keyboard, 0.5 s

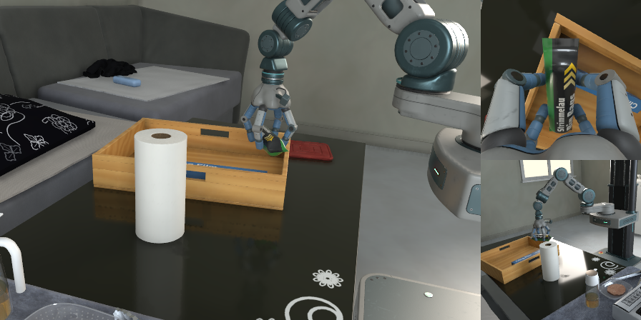R 101 374 1185, 1 100 -1, -88 1 47, 71, tips 0 -45 157, 45 0 157, 0 45 157, -45 0 157. Camera 525, 3 35 94, 100 -7 0

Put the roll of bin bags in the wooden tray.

> a13 f8 w107 e19 x15
